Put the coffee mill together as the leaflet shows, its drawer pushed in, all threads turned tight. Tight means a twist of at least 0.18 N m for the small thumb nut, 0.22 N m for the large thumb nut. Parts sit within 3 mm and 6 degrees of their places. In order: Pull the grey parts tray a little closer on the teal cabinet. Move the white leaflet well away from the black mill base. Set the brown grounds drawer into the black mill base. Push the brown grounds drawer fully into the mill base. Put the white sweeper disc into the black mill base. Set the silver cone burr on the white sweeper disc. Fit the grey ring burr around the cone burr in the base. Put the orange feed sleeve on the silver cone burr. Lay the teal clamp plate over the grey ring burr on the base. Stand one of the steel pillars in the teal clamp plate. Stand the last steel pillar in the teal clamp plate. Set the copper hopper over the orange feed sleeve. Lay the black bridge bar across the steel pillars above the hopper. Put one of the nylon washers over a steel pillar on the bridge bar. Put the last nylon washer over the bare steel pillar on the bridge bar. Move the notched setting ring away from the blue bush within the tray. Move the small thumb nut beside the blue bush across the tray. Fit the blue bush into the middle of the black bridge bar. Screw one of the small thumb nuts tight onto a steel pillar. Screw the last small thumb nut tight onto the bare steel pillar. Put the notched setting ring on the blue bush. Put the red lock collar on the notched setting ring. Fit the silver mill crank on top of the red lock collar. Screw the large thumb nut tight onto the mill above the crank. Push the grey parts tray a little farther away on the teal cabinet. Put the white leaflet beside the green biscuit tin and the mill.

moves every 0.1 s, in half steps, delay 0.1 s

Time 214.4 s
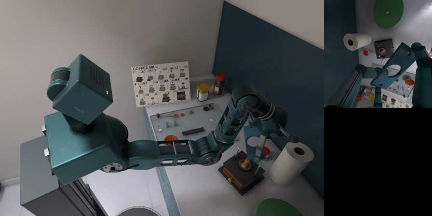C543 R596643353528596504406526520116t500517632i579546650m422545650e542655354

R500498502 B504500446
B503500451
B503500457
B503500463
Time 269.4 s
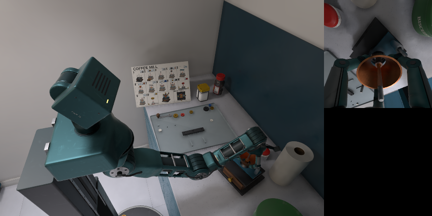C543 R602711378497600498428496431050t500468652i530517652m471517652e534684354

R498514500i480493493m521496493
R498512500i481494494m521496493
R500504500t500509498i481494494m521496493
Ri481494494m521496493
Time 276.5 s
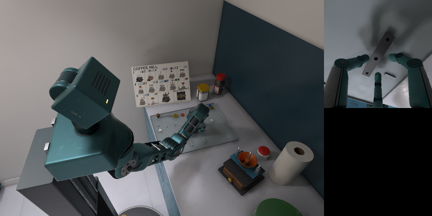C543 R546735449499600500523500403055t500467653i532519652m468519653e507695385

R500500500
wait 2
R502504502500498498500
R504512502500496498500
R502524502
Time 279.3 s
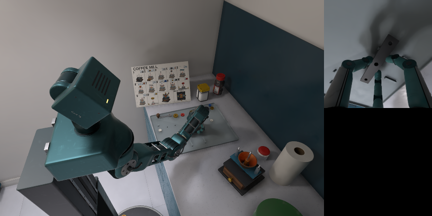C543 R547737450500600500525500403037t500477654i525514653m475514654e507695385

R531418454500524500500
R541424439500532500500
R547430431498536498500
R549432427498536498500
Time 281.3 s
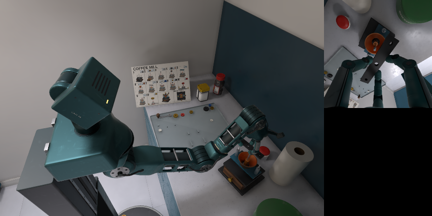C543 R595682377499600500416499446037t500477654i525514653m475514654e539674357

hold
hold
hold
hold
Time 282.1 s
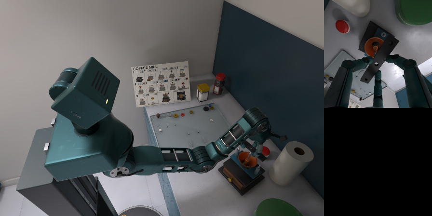C543 R599685377500600500415499447037t500477654i525514653m475514654e539674357

R504522502
R498520500
R498520500
R500524500
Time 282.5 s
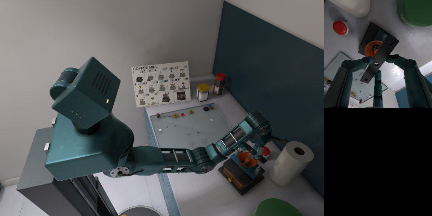C543 R600691377499600499415498447037t500477654i525514653m475514654e538676357

R500530500
R500534500
R500526500
R498520500
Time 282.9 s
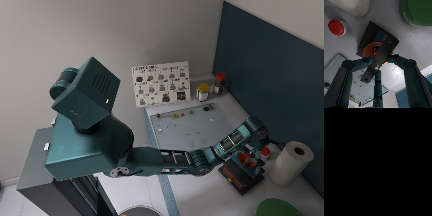C543 R601697377499600499415498447037t500477654i525514653m475514654e536680356

R498522500
R498528500
R500526500
R500520500
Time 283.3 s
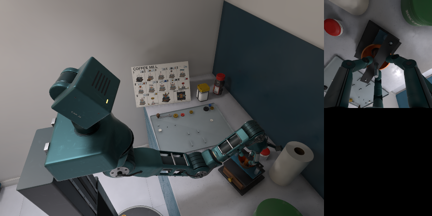C543 R600703377499600499415498447037t500477654i525514653m475514654e534683356

R498512500
hold
R500500500
hold
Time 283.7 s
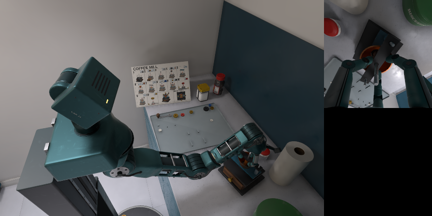C543 R600706377499600499415498447037t500477654i525514653m475514654e533685355

Rt500498499i507504500m494504500
Rt500495498i506503500m495503499
Rt500495498
Rt500495498i506504500m495503499
Rt500491500i503502500m494503500
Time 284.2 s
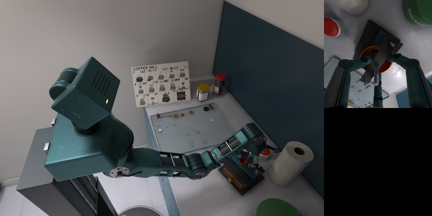C543 R600706377499600499415498447046t500473652i530517654m471517653e533685355

Rt500495501m496502500
Ri502501500
Ri502501499m498501501
Rm497501502
Ri503501500m498501502
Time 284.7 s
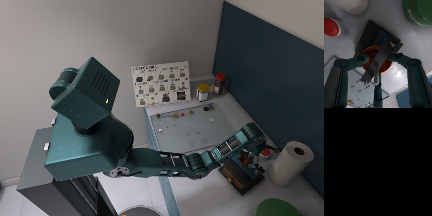C543 R600706377499600499415498447055t500467653i532519653m467519652e533685355

Ri500500501m498501502
Rm498501501
Ri498499501m497502500
R500500500i498499501
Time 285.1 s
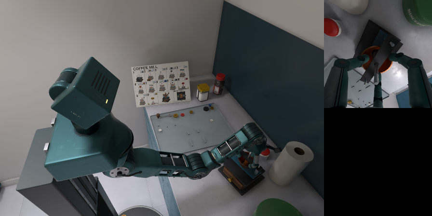C543 R600705377499600499415498447056t500467653i533519653m467519654e533685355

R500482500i498499501m496502499
R500458500i499500500m496502498
R498436500t500501500i501500499m500500499
R498428500i502501499m502499500
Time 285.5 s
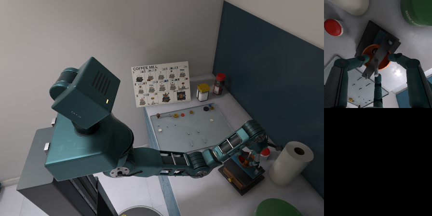C543 R600700377499600499415498447057t500467653i531518654m464521652e535682356

R500438500t500502500i502501499
R502456500m502499500
R500478500
R500492500
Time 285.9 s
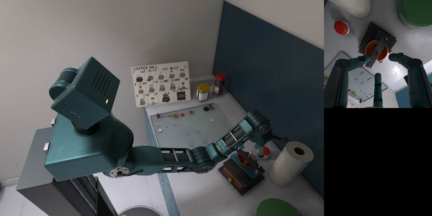C543 R600688377499600499415499447056t500469653i533519653m466520653e539675357

hold
hold
R472492516502492498500t500503500i497498500m503499500
R445484537504482496500t500505500i492495500m507496500
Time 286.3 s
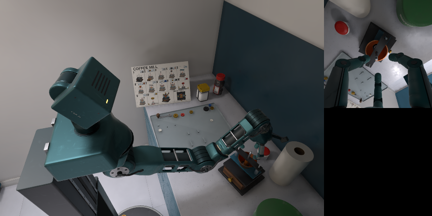C543 R600687377499600499416499446055t500469653i533519653m466519653e539674357

R425490555504474494500t500505500i489494500m510494500
R417502565504470496500t500505500i489494500m511494500
R417516569504468496500t500504500i495497500m506497500
R421526569504466496500i496498500m505497500
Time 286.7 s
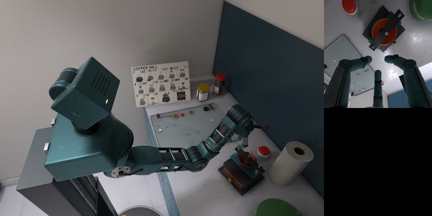C543 R584686390504600502428504431035t500475653i522513653m476514653e533681362

R423534567504466498500t500503499i496498499m503498499
R423536567504468500500t500506498i492495497m507496497
R421538565502466500500t500501500i499500500m501499500
R419538563502466500500t500498501
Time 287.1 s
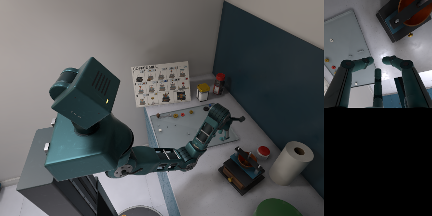C543 R567693405505600506448508415023t500480651i517510651m482510651e524691369

R417538561500468500500t500497501
R417538559498466500500
R417538559498466502500
R417536559498466502500
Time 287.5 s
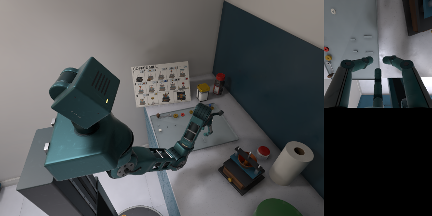C543 R548702418504600506472507404028t500478652i519511653m481511652e512699374

R417536557498468502500
R417538557498468500500
R415538555498466500500
R415538555498466502500
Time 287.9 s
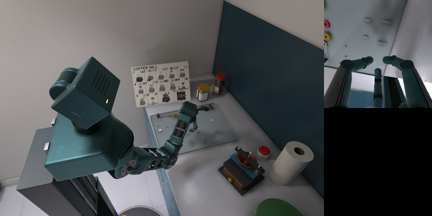C543 R530710431502600505496505400028t500478652i519511653m481511652e501704379

R417540555498466502500
R417542555498466502500
R417544555498466500500
R419546553498468500500
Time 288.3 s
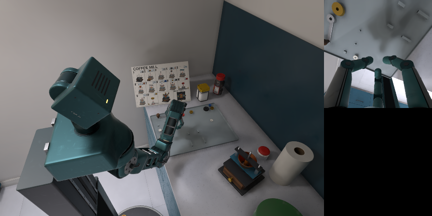C543 R511719443501600503522503402028t500478652i519511653m481511652e491706382

R421552551498468502500
R429558545498470502500
R446558533498478500500
R466550519500486500500
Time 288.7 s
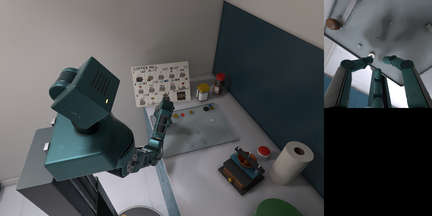C543 R495731453500600500544500410028t500478652i519511653m481511652e483708385

R486530508
R496510502502498500500
hold
hold
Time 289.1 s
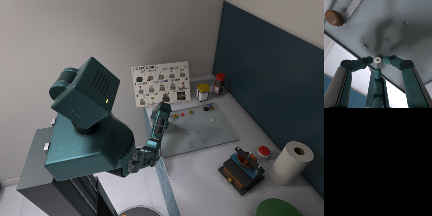C543 R492736455500600500548500412028t500478652i519511653m481511652e480709384

hold
R502504502500500502500
R502510506498500502500
R500520504
R500526502
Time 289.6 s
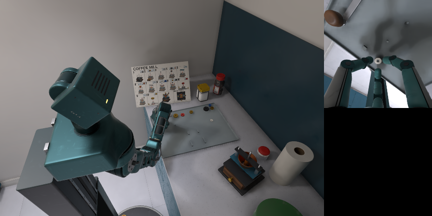C543 R492738456499600500548500412028t500478652i519511653m481511652e480708385

R500520500
hold
hold
hold
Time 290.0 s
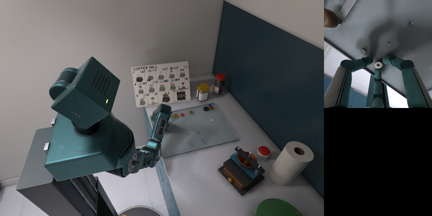C543 R492741456499600500548500412028t500478652i519511653m481511652e480709384

Rt500505500i495497500m504498500
hold
Rt500505500m504497500
Rt500505500i495497500m504497500
Rt500505500i495497500m504497500
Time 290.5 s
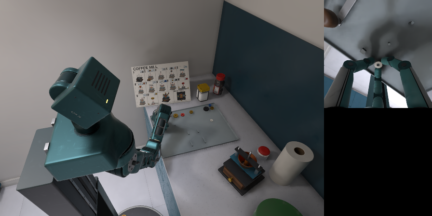C543 R492741456499600500548500412019t500482652i515509653m484509652e480709384

Rt500501500i499499500m501499500
Rt500504497i494496496m506497496
Rt500508495i489493492m511494493
Rt500511494i485492491m514492492
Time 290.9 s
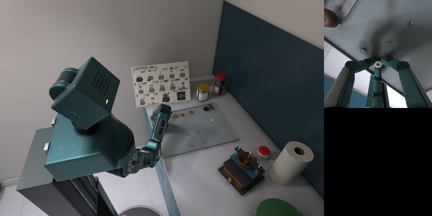C543 R492741456499600500548500412016t500484653i514508653m485509653e480709384

hold
hold
hold
Rm512493494
hold
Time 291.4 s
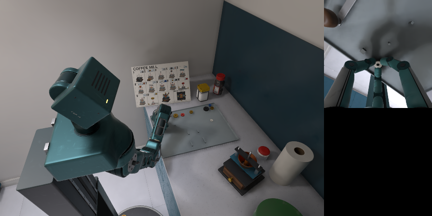C543 R492741456499600500548500412014t500485652i513507652m486508652e480709384

hold
hold
R500492500
R500476500
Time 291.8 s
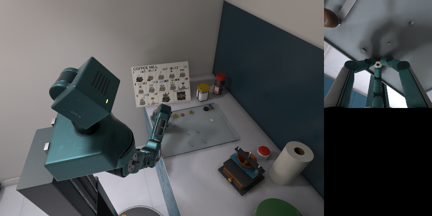C543 R492741456499600500548500412014t500485652i513507652m486508652e480709384

R504456498
R512436492502502500500
R534428479502508500500
R559438463504514500500
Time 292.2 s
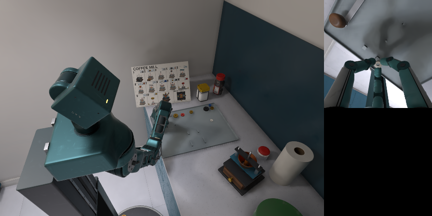C543 R493732455499600501547501412014t500485652i513507652m486508652e481707386

R575448453504516502500
R581456447504518502500
R585460447504518500500
R585464447504518500500
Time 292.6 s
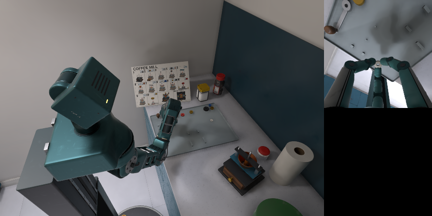C543 R508720446499600504536504407014t500485652i513507652m486508652e490706384

R585464445504518500500
R585464445504520500500
R585466445504518500500
R583466445504518500500
